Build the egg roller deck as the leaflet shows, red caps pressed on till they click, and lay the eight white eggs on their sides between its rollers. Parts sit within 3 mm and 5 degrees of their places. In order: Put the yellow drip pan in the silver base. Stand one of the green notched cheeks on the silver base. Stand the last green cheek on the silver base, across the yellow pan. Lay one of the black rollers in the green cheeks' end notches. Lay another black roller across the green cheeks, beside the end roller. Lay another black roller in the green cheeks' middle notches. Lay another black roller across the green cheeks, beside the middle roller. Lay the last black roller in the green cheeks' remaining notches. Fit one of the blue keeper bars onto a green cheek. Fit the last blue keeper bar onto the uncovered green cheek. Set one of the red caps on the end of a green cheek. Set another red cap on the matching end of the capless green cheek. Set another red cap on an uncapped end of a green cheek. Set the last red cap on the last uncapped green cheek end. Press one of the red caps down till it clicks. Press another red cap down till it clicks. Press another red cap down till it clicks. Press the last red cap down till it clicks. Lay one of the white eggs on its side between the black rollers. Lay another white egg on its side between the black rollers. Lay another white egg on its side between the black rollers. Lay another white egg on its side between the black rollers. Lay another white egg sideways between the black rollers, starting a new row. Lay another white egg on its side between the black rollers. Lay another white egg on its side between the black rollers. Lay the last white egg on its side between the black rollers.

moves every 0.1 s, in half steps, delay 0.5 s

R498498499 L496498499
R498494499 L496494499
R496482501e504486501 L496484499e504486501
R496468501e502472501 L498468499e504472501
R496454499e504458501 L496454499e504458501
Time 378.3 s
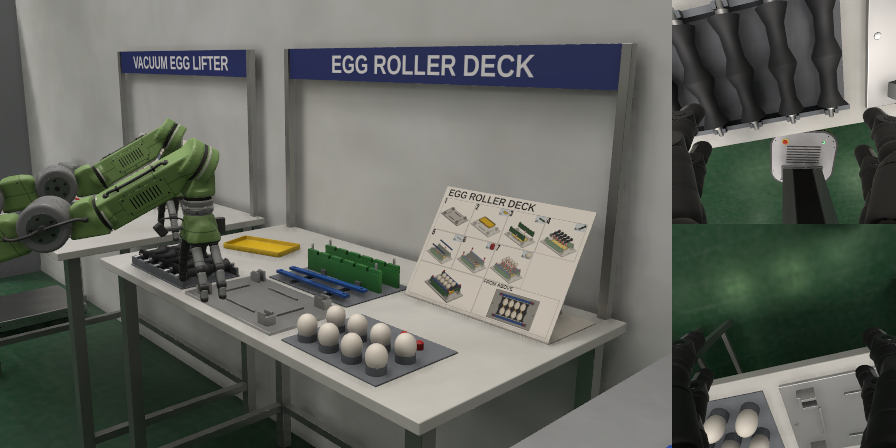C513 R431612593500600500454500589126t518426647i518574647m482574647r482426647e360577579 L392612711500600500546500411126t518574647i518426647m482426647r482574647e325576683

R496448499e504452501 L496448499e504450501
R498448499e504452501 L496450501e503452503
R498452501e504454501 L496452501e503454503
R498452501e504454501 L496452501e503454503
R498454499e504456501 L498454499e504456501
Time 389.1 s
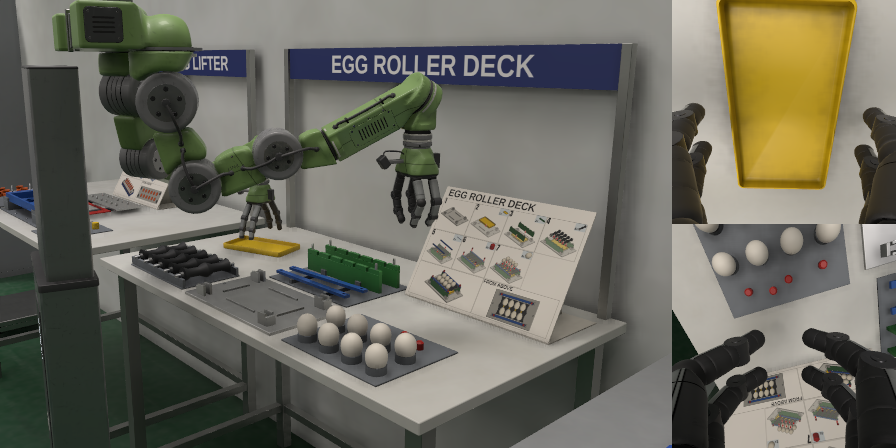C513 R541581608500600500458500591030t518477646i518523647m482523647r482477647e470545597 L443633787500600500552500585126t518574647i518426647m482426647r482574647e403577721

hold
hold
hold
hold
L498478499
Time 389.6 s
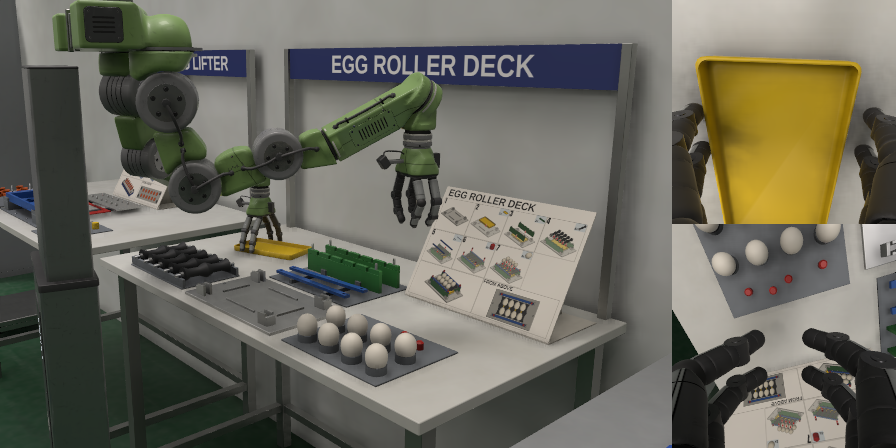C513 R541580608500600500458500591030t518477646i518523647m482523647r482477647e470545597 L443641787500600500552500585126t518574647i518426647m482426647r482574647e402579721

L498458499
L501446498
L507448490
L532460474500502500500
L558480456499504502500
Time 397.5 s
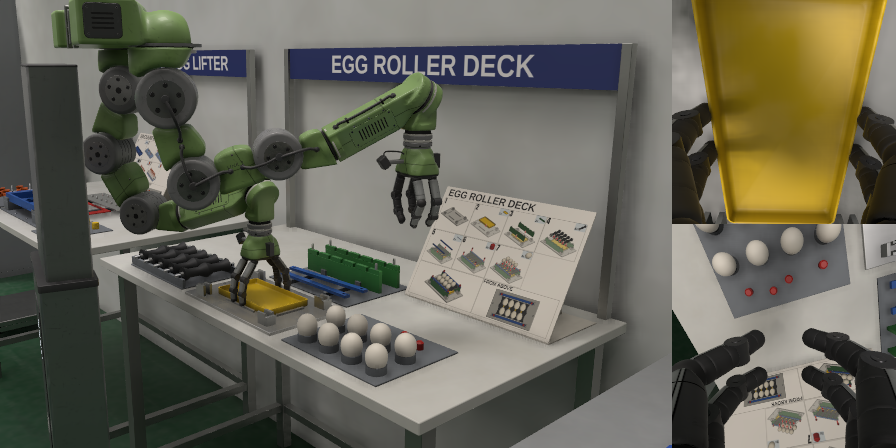C513 R541581608500600500458500591030t518477646i518523647m482523647r482477647e470545597 L454639660500600501576500565119t518568647i518434647m482433647r482567647e381592678

Li500499500m500497500
L498496501m500500499
L498484501m500501500
L499470502
L501460502
L501460504
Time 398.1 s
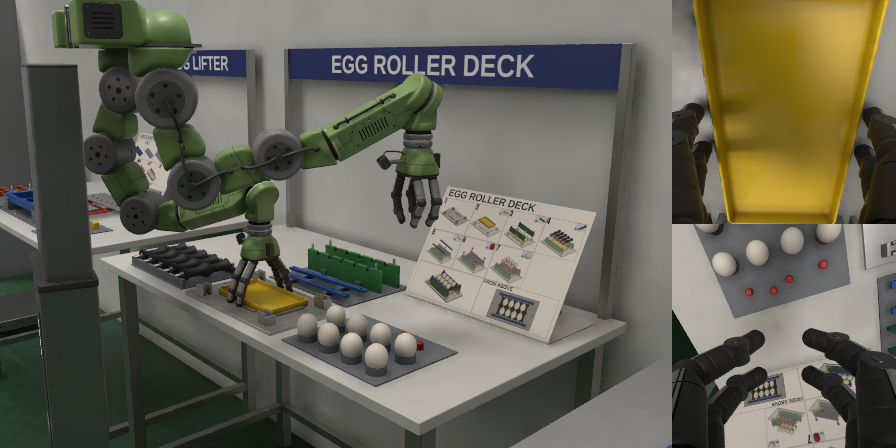C513 R541581608500600500458500591030t518477646i518523647m482523647r482477647e470545597 L454639660500600501576500565126t518574647i518425647m482425647r482574647e381593678

L501474502
L499490502t500500499
hold
hold
L513484512t500497500i500502500m500503500r500497500
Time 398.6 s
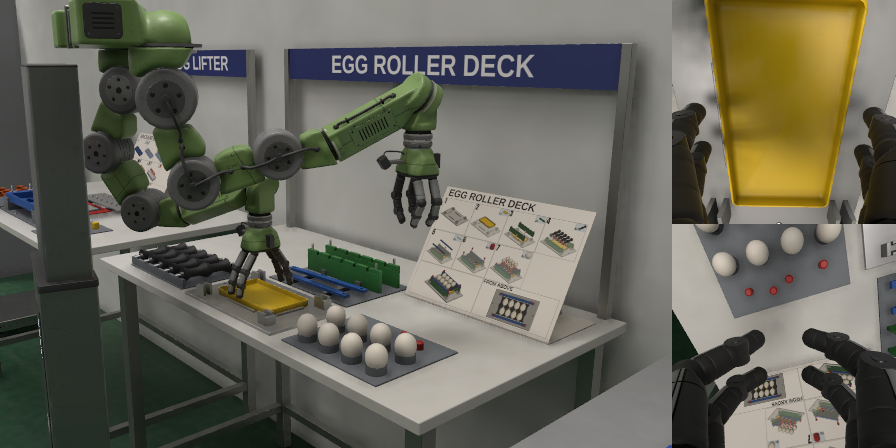C513 R541581608500600500458500591030t518477646i518523647m482523647r482477647e470545597 L455632661500600501576499565126t518574647i518426647m482426647r482574647e382590677

L530470527t500492500i500508500m500509500r500492500
L550462543t500488500i500511500m500512500r500489500
L565464556t500489500i500510499m500510499r500489499
L577472565t500492500i500510499m500510499r500490499
L581484568t500494500i500510500m500511500r500489500e575474513
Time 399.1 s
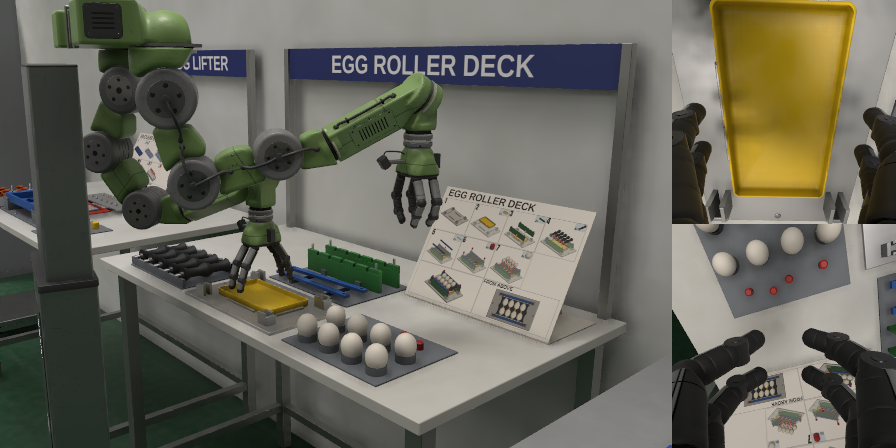C513 R541581608500600500458500591030t518477646i518523647m482523647r482477647e470545597 L456630662500600501576500565126t518573647i518427647m482426647r482573647e384589677

L581492568501500498500t500495500i500511500m500512500r500488500e576476517
L579494568t500495500i500512500m500512500r500488500e573478521
L578494570t500493500i500511500m500512500r500488500
L579494568t500492500i500511500m500512500r500488500
L581494568t500492500i500512500m500512500r500488500
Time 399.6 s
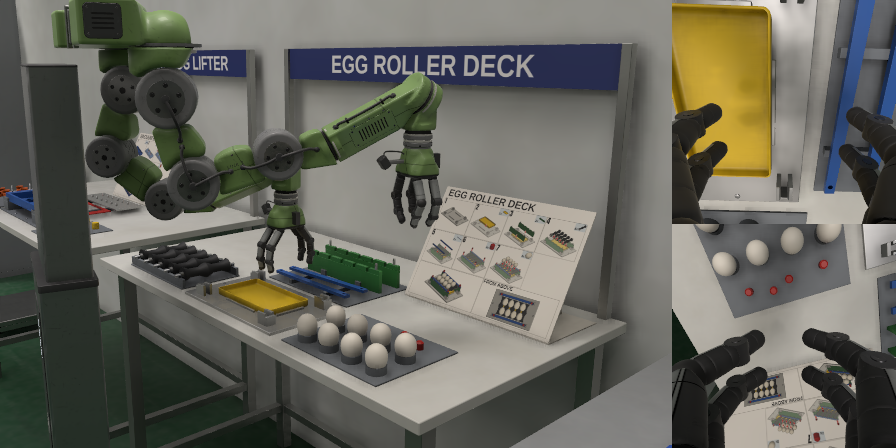C513 R541581608500600500458500591030t518477646i518523647m482523647r482477647e470545597 L474622676499600501576500565099t518558647i518443647m482444646r482556646e401582678

L577498565t500492500i500512500m500512500r500488500
L562506555499500496500t500491500i500512500m500512500r500488500
L543518539t500491500i500511500m500506500r500494500
L522534519t500488500i500505500m500505500r500495500
L505546505t500488500i500505500m500504500r500496500
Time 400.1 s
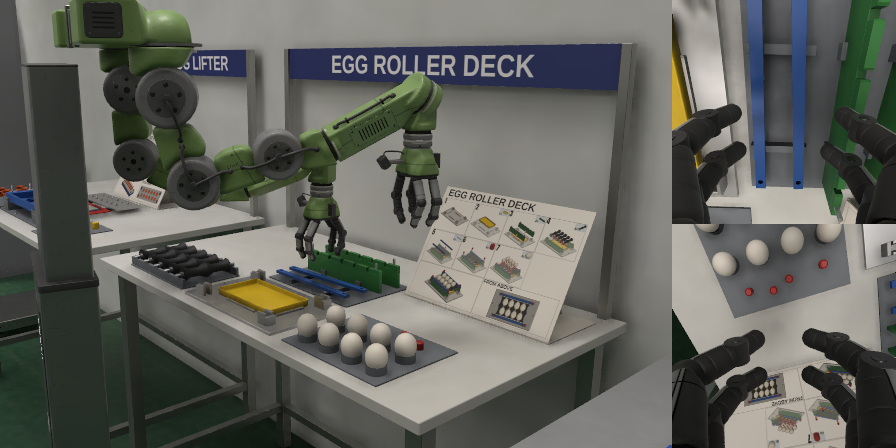C513 R541581608500600500458500591030t518477646i518523647m482523647r482477647e470545597 L495621694499600500576501565071t518547647i518460647m482462647r482538647e421575684

L496544499t500495500i500502500m500502500r500498500
L496532499t500495498i500512497m500512497r500488497
L498516499t500497500i500501500m500501500r500499500
Lt500495499i500505499m500504499r500496499
Lt500490498i500510497m500510497r500490497
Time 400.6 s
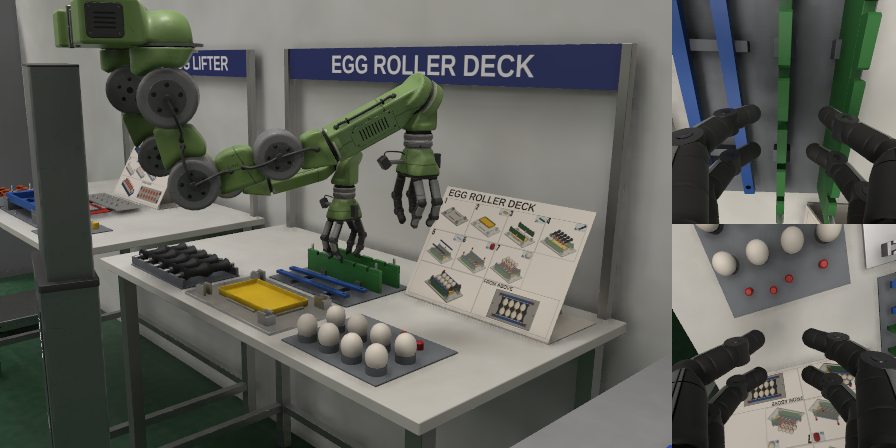C513 R541581608500600500458500591030t518477646i518523647m482523647r482477647e469545597 L506628702499600500576501565043t518532647i518473647m482473647r482527647e430573689

Lt500499501i500496501m500497501r500503501
Lt500501501i500494501
Li500491502
hold
Lt500501500
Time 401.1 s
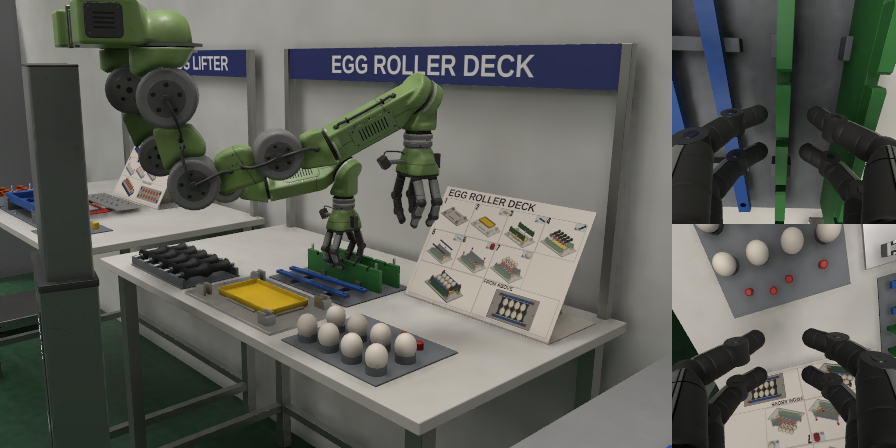C513 R541581608500600500458500591030t518477646i518523647m482523647r482477647e470545597 L506632702500600500576500565026t518524646i518481645m482480645r482520645e430575688

L496498501
hold
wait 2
Lt500495500i500505500m500505500r500495500
hold
Lt500495500m500505500r500495500
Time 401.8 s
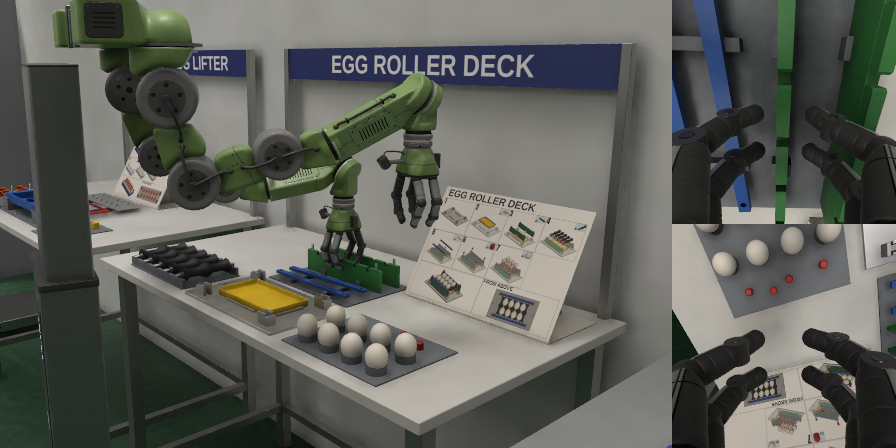C513 R541581608500600500458500591030t518477646i518523647m482523647r482477647e470545597 L506632702500600500576500565034t518525647i518475646m482475647r482525647e429575688

Lt500495500i500505500m500506500r500495500
Lt500495500i500505500m500505500r500495500
Lt500495500i500505500m500506500r500495500
Lt500495500i500505500m500506500r500495500
Lt500495500i500505500m500506500r500495500
Lt500495500i500505500m500506500r500494500
Lt500495500i500505500m500503500r500494500
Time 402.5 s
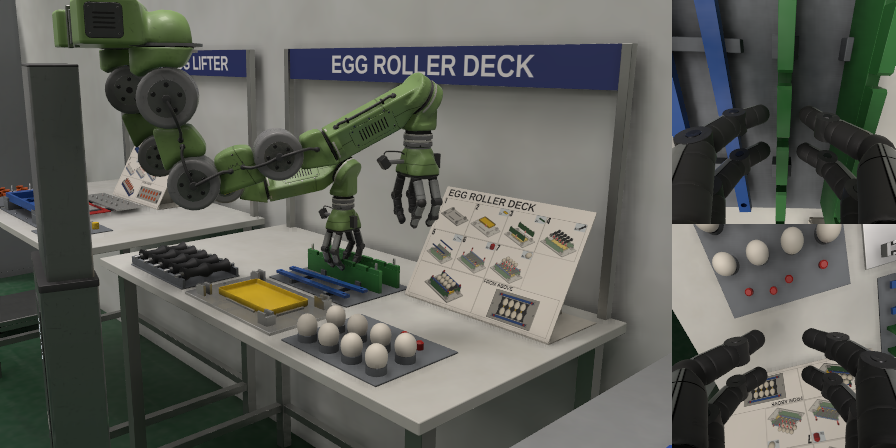C513 R541581608500600500458500591030t518477646i518523647m482523647r482477647e470545597 L506632702500600500576500565021t518518647i518481647m482482647r482518647e429575688

Lt500501500i500502500m500501499r500497500
Lt500490495i500514493m500517492r500486493
Lt500481489i500528484m500531483r500473484
Lt500473484i500536476m500539474r500464475
Lt500475485m500537475
